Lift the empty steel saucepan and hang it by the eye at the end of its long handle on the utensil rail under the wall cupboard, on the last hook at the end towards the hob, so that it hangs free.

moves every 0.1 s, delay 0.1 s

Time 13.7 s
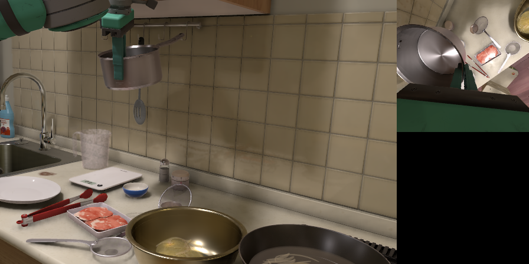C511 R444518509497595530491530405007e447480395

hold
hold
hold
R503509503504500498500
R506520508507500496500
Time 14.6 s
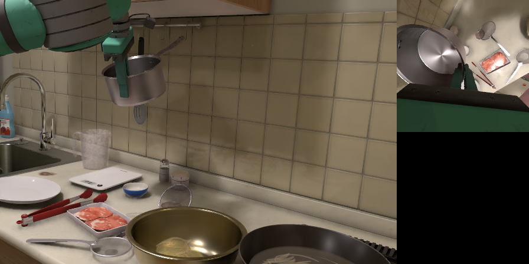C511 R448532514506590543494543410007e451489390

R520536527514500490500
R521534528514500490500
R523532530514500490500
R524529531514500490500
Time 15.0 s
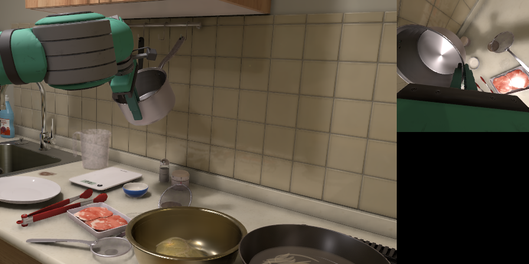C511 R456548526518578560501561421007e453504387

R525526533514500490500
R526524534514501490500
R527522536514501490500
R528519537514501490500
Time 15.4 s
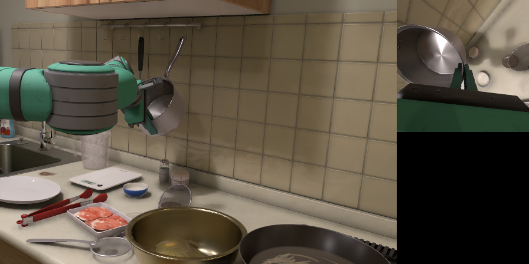C511 R466560541528560575511575435007e454521391

R529516537514500490500
R528513537514500490500
R525510533512501491500
R521507527510501493500
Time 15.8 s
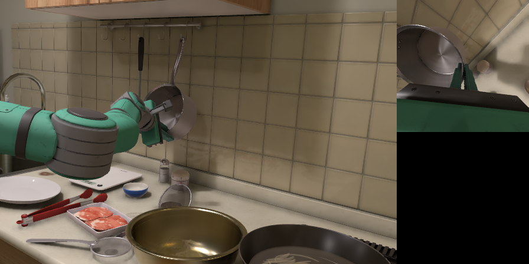C511 R478567557535539585523584452007e451541400

R517505520507501495500
R512504514505501496500
R507503507
hold
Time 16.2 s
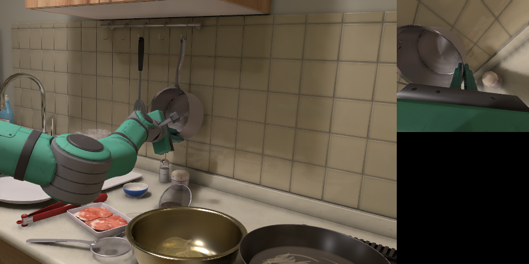C511 R485569567538526589530587462007e446553407

hold
hold
R501502499499500501531
hold
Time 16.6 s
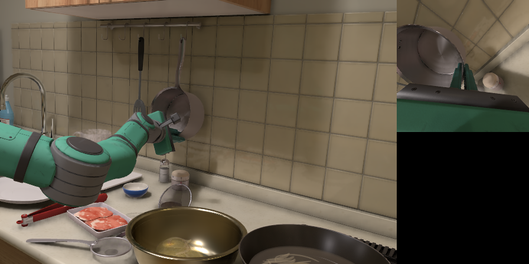C511 R485569567538525589531587462009e446554408

R501501500
hold
R497499495499501500500
R491496486498502500500
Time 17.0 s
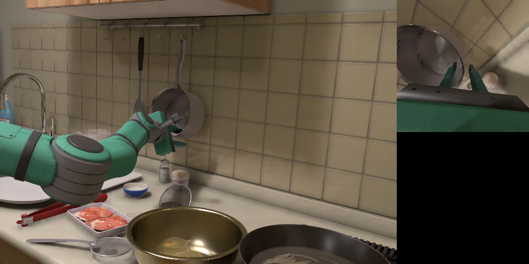C511 R485570567538526589530587461038e446553408

R483493475497502501500
R475491466495502502500
R472490460493503502500
R470490458493503502500
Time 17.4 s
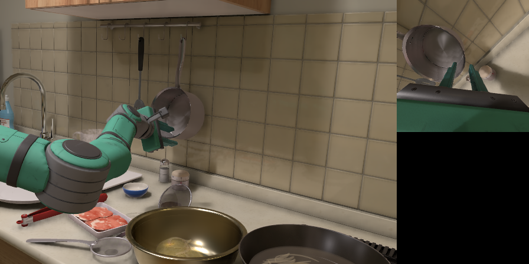C511 R477566555541532586528585455038e447553399

R472492462494503503500
R479494470495502502500
R487496482496501501500
R495498492
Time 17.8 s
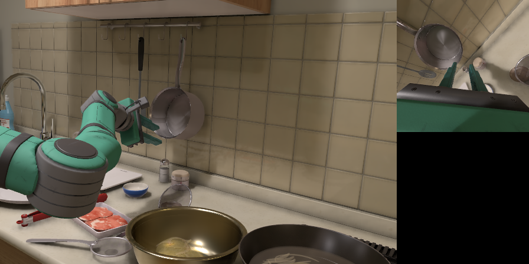C511 R467563540543539581524582448038e449550388

hold
hold
hold
hold
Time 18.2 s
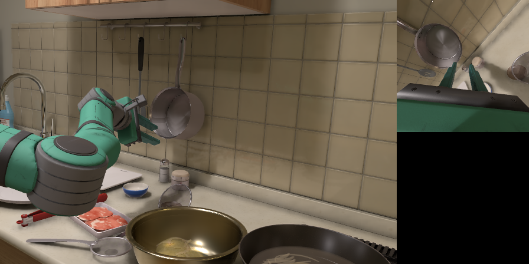C511 R466563539543540581523581447038e450549387

hold
hold
hold
hold
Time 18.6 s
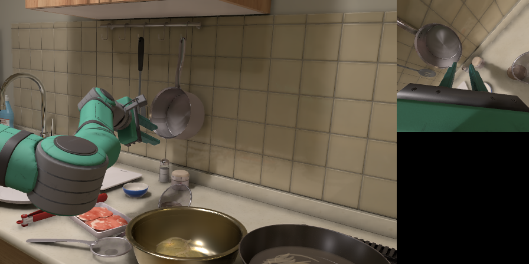C511 R466563539543540581523581447038e450549387

hold
hold
hold
hold
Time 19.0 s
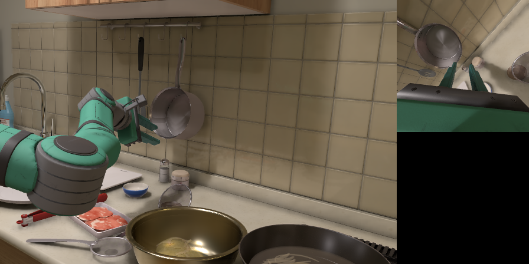C511 R466563539543540581523581447038e450549387

done
